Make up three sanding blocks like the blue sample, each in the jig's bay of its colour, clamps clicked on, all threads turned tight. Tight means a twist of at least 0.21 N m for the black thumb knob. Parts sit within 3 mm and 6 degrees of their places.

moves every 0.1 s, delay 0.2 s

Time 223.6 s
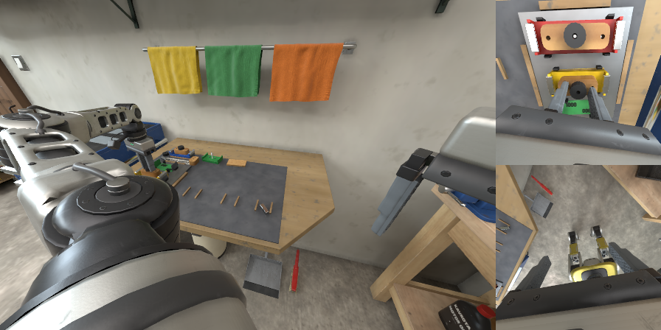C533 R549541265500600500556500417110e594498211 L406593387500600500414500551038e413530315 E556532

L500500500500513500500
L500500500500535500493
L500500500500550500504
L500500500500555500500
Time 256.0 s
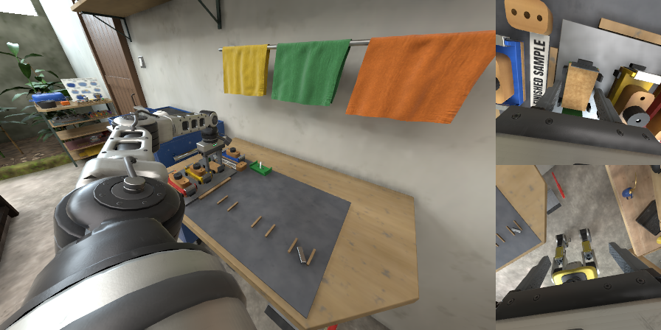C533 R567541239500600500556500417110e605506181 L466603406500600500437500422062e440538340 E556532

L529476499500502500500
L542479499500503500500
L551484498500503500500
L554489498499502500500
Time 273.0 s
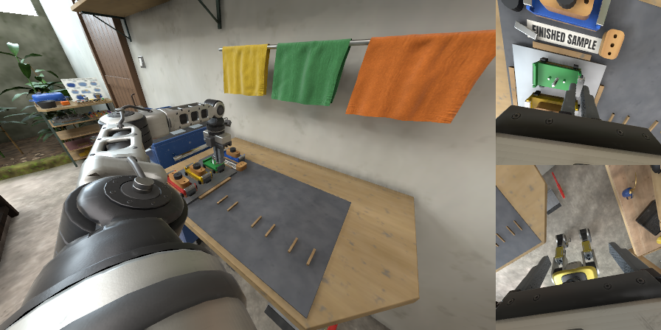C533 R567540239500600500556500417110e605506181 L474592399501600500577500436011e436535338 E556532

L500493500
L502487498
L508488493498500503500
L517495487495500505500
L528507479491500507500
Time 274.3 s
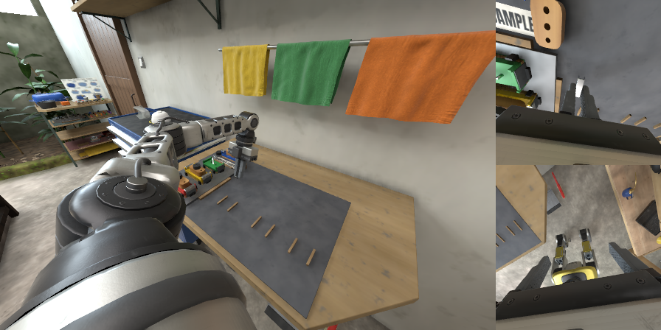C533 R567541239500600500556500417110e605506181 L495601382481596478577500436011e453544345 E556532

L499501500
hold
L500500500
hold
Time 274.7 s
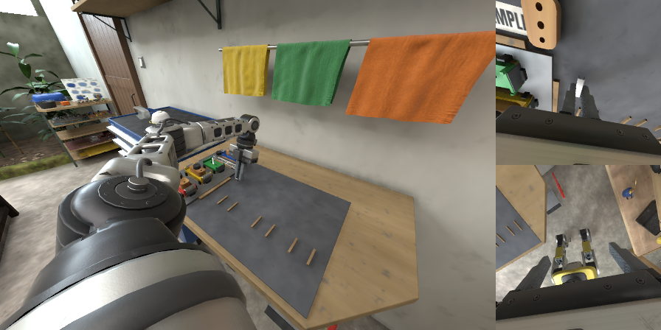C533 R567541239500600500556500417110e605506181 L495602382482596478577500436011e453544345 E556532

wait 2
L500505501
L500509502
L500509501
L500507500
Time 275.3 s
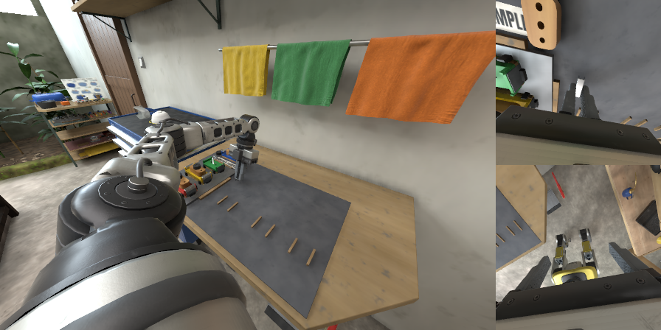C533 R567541239500600500556500417110e605506181 L495603382482596478577500436011e453545345 E556532

L500505500
L500505500
hold
hold
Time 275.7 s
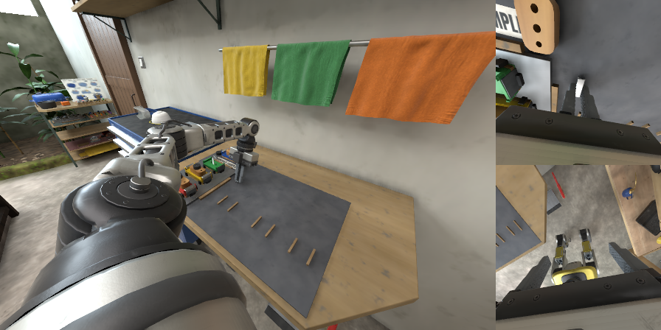C533 R567541239500600500556500417110e605506181 L495605383482596478577500436011e454545345 E556532

L500501501500500500500
hold
hold
hold
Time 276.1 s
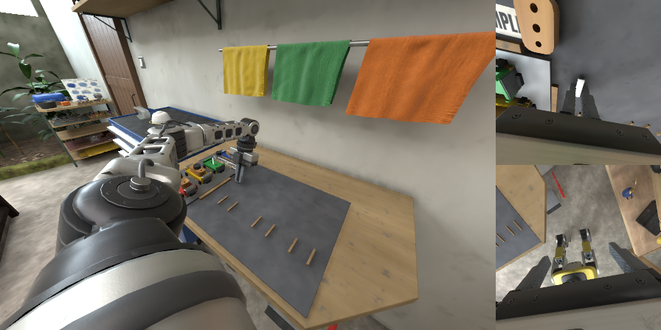C533 R567541239500600500556500417110e605506181 L495605383482596478577500436011e453545345 E556532

L500500500
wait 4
L500500500500500500513
hold
hold
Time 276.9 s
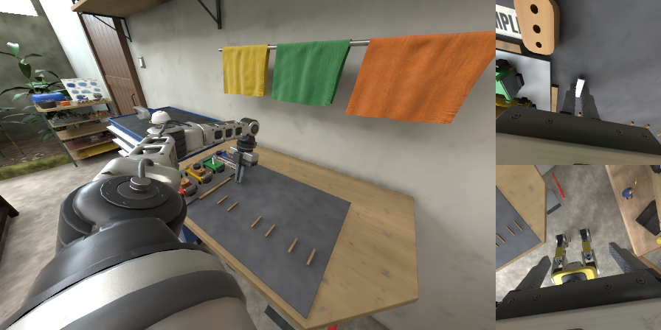C533 R567541239500600500556500417110e605506181 L495605383482596478577500436012e453545345 E556532

hold
L501494501
L502484503
L502481503502500498500
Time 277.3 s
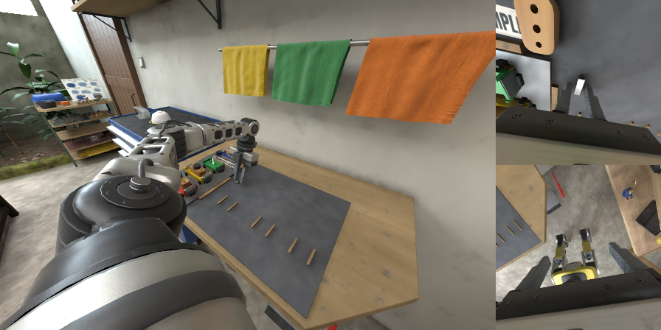C533 R567541239500600500556500417110e605506181 L495605383482596478577500436024e453545345 E556532

L501486501506500495500
L500491500509500492500
L500494500511500491500
L500496499510500491500
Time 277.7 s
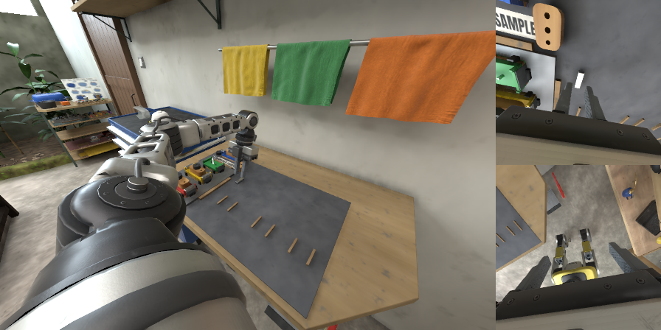C533 R567541239500600500556500417110e605506181 L496598384487598484577500436024e451543344 E556532

L501497499509501492500
L501499500506501495500
L500501500503500498500
L500502500
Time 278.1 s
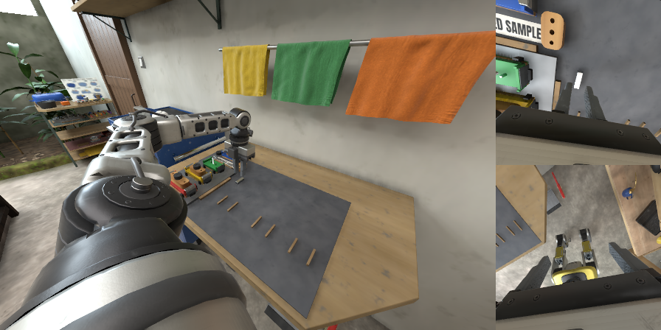C533 R567541239500600500556500417110e605506181 L496597383499600500577500436024e439538340 E556532

L500502500
L500502500
hold
hold
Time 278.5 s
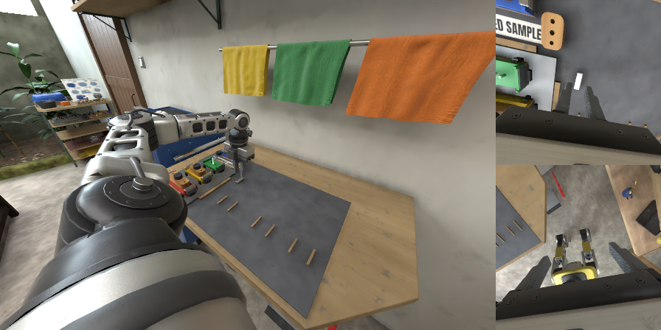C533 R567541239500600500556500417110e605506181 L496597383500600500577500436024e439537339 E556532

hold
L500505500
L500511501
L500515501
L500516500
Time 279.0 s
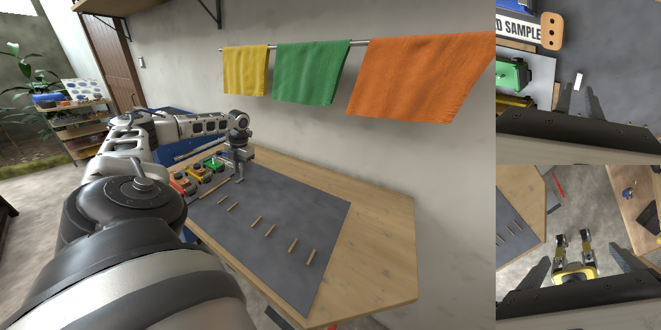C533 R567541239500600500556500417110e605506181 L496599383500600500577500436024e439538339 E556532

L500513500
L500510500
L500507500
L500504500
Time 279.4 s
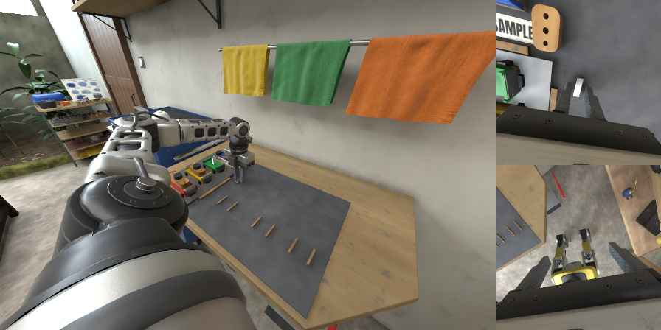C533 R567541239500600500556500417110e605506181 L496605384500600500577500436024e440539340 E556532

hold
hold
hold
L500500500500501500476
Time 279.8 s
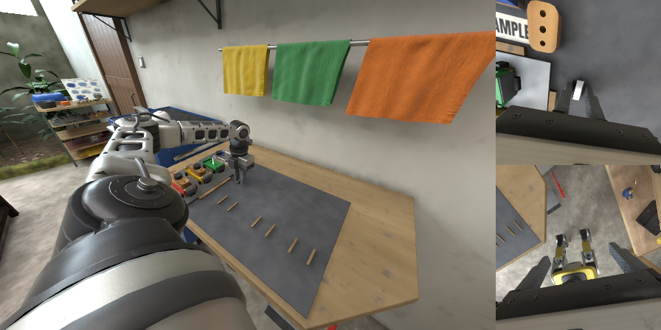C533 R567541239500600500556500417110e605506181 L496607384500600500577500436024e440539340 E556532

hold
hold
hold
L500496500
L500490500
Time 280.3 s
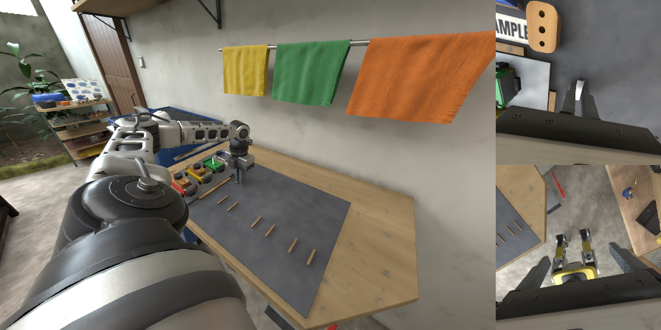C533 R567541239500600500556500417110e605506181 L496607384500600500576500435011e440539340 E556532

L496483503
L489479508
L478477515499499500500
L469477522
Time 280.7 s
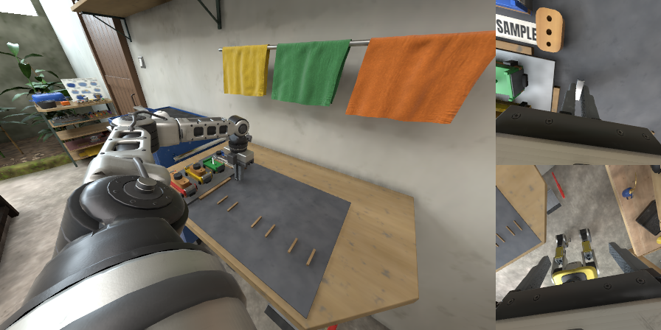C533 R567541239500600500556500417110e605506181 L495601384500600500576500435011e439538339 E556532

L465480525
L466485524
L472492519501499500500
L481501513
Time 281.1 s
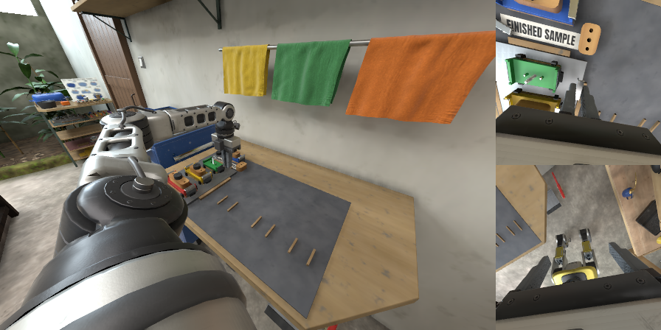C533 R567541239500600500556500417110e605506181 L482592394500600499577499436011e437536338 E556532

L489505507
L496505503
L499503501
L501502500
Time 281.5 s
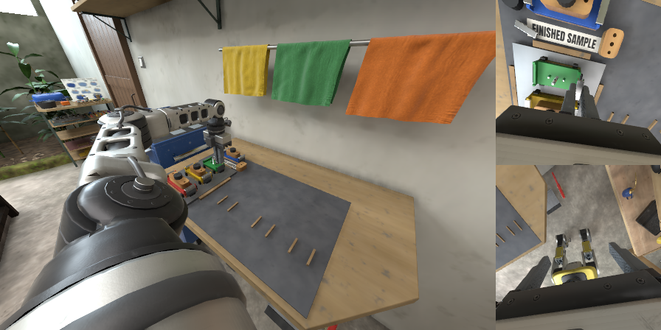C533 R567541239500600500556500417110e605506181 L474593399500600500577500437011e436535337 E556532

hold
hold
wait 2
L500504500
L500508500
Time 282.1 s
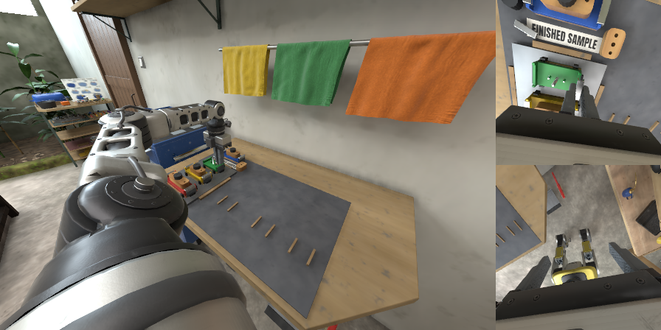C533 R567541239500600500556500417110e605506181 L474593399500600500577500437011e436535338 E556532

L500509500
L500508500
L500507500
L500507500
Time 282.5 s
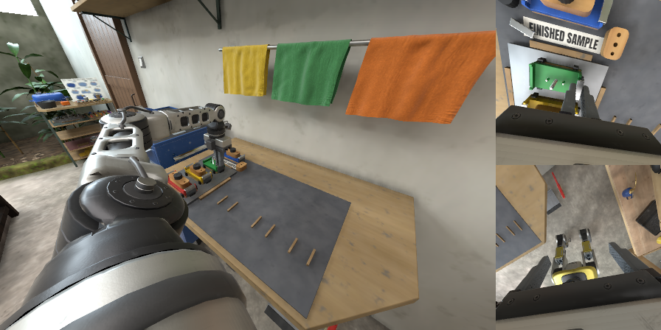C533 R567541239500600500556500417110e605506181 L474596399500600500577500437011e436536338 E556532

L500506500
L500504500
L500505500
L500506500
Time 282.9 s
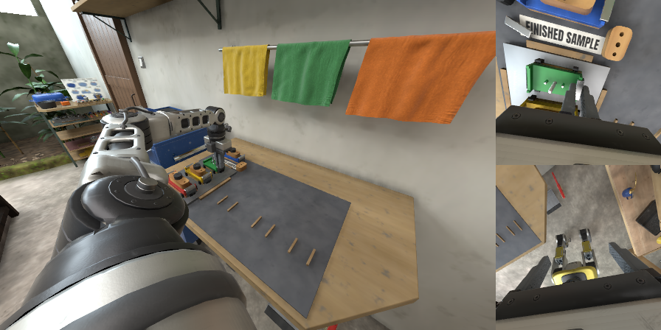C533 R567541239500600500556500417110e605506181 L474598399500600500577500437011e436536338 E556532

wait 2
L500502500
L500499500
L500497500
L500497500
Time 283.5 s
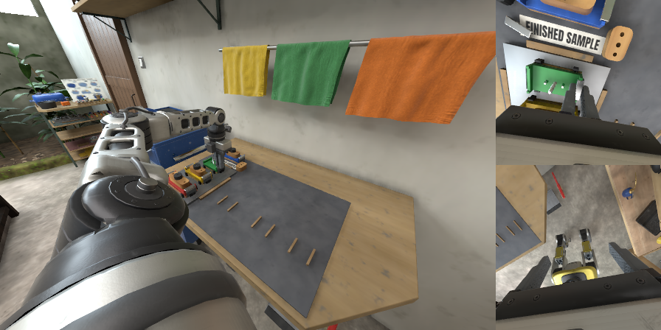C533 R567541239500600500556500417110e605506181 L474599399500600500577500437011e436536338 E556532

L500497500
hold
hold
hold
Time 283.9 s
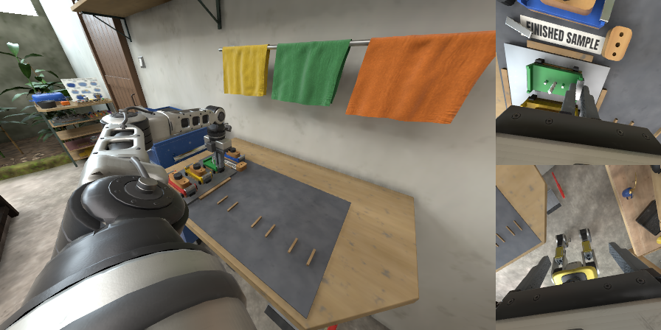C533 R567541239500600500556500417110e605506181 L474598399500600500577500436011e436536338 E556532

hold
L500501500
L500502500
L500502500
L500501500
hold
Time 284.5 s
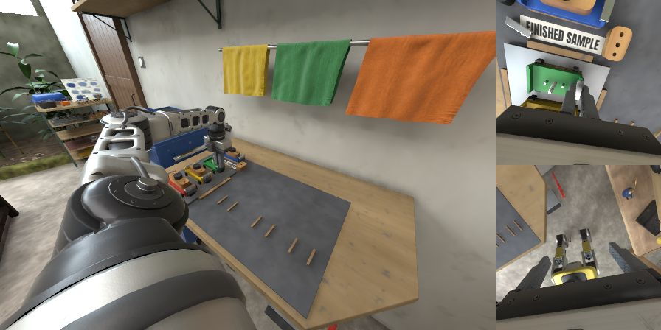C533 R567541239500600500556500417110e605506181 L474598399500600500577500437011e436536338 E556532

hold
L500500500500500500510
hold
hold
hold
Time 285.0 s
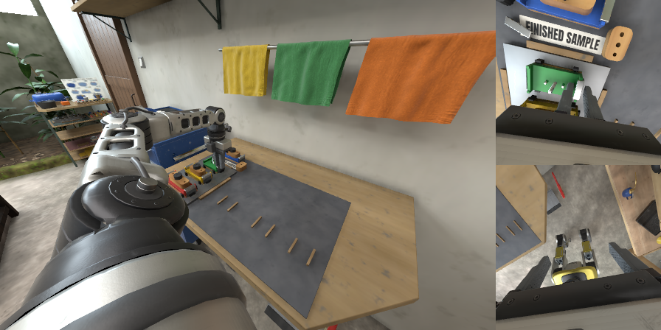C533 R567541239500600500556500417110e605506181 L474598399500600500577500437021e437536338 E556532

L500496500
L500488500
L500480494
L500476484
L500475473
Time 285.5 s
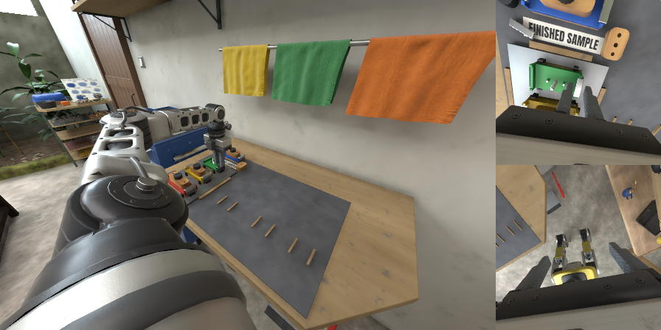C533 R567541239500600500556500417110e605506181 L474595399500600500577500437021e436536338 E556532

L500475462e475484480
L500476454e473484476
L500478450e474487475
L500481449
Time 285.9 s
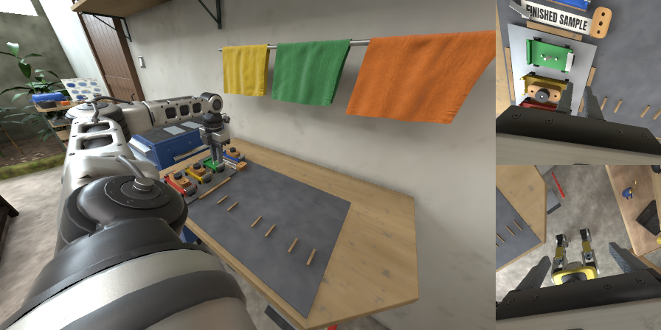C533 R567541239500600500556500417110e605506181 L474582383500600501577501436021e425528329 E556532

L500485449
L501488450
L501491453
L500497463
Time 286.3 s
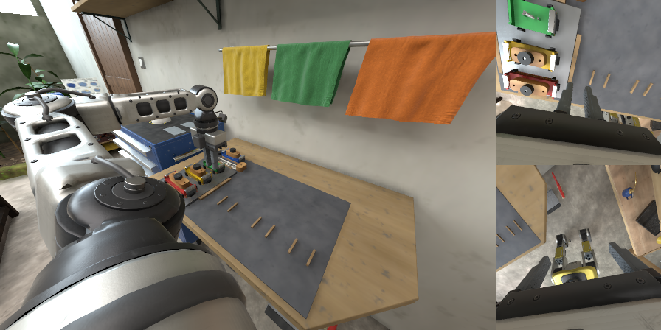C533 R567541239500600500556500417110e605506181 L474577364500600501577501437021e418525321 E556532

L500504476
L501507487
L501506495
L500504499
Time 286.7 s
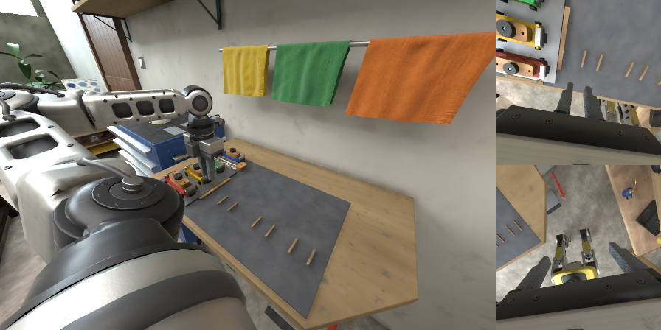C533 R567541239500600500556500417110e605506181 L474577349500600500577500437021e412522312 E556532

hold
L500501500
hold
hold
hold
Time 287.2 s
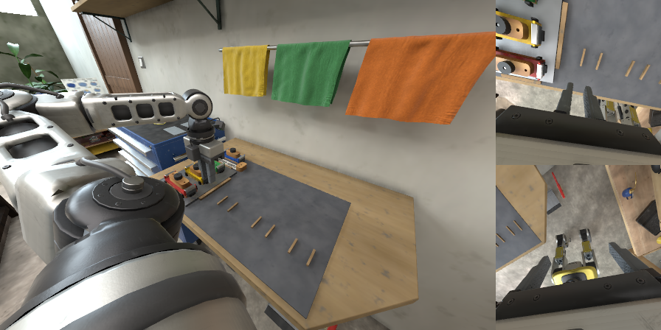C533 R567541239500600500556500417110e605506181 L474578349500600500577500437021e412522312 E556532

B499500503
B494500510
B488500522
L498500500 B482499534
B477499544
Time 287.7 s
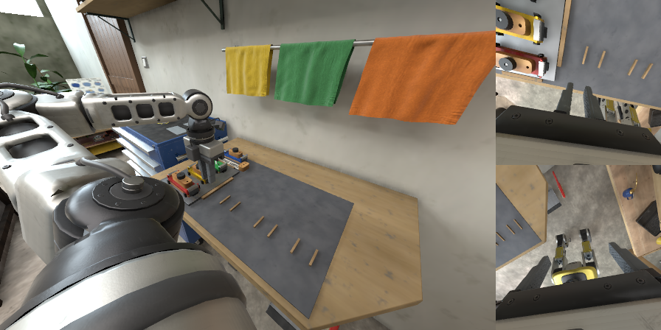C533 R567541239500600500556500417110e605506181 L474578349500600500577500437021e412522312 E556532

B472499553
R499500500 L499500499 B467498562
B464498568
R499500500 L499499499 B461498573
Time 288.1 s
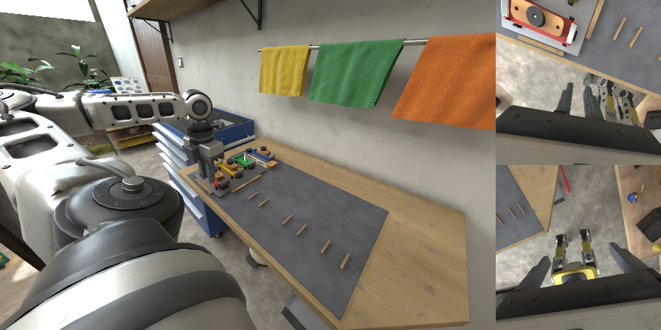C533 R567541239500600500556500417110e605506181 L474578349500600500577500437021e412521311 E556532

B460497576
B459497578
B459497577
L500500500 B460497575
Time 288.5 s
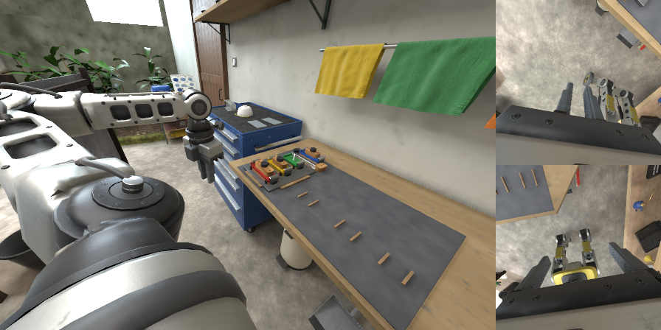C533 R567541239500600500556500417110e606506179 L474578349500600500577500436021e417521315 E556532

B463497571
B466498566
B470498558
B474499549
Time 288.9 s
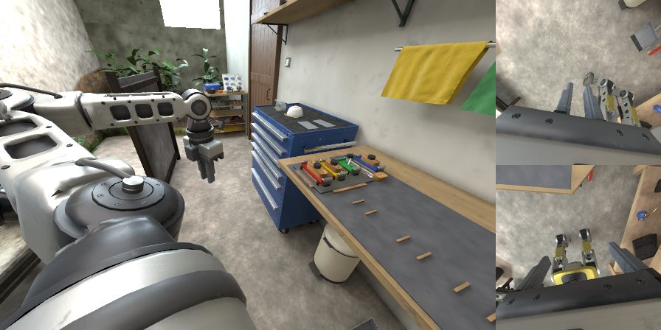C533 R567541239500600500556500417110e606506179 L474578349500600500577500436021e416521315 E556532

B479499540
R501500500 B485499529
L502500500 B491500518
R502500499 B497500507
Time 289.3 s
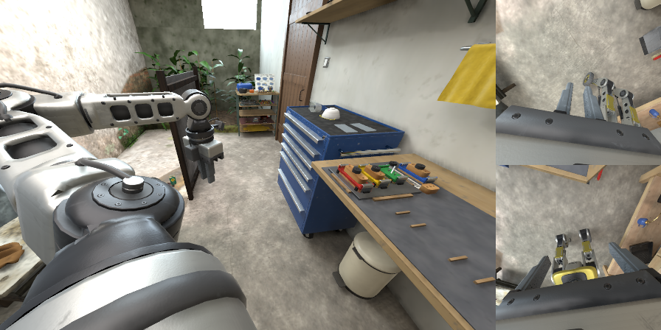C533 R567541239500600500556500417110e606506180 L474578349500600500577500436021e414521313 E556532

B507500505
B518500511
B530501520
R501501502 B541501527
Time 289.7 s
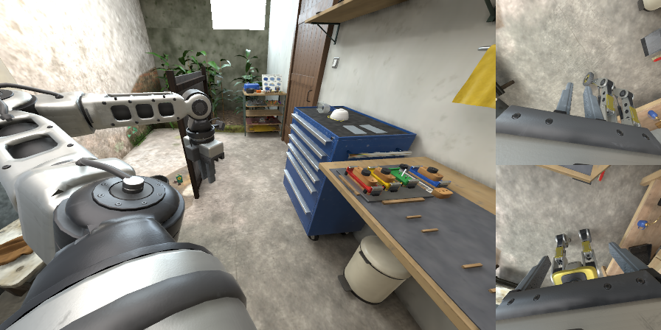C533 R568541239500600500556500417110e604506180 L474578349500600500577500436021e412522312 E556532

B550502533
B556502538
B561502542
B564502543
